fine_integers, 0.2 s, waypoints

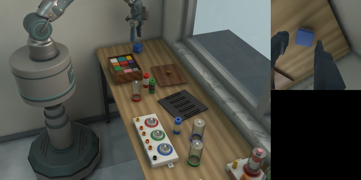R 620 353 115, 10 11 -99, 65 74 15, 65. Base. Camera 436 -1393 1000, 7 78 -62, 100 -10 -1
61991,35301,11523,10831,28835,2207,6485,0,0,0

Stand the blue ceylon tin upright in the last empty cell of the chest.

62218,35254,10579,10838,28830,2226,6485,-4,-2,-1
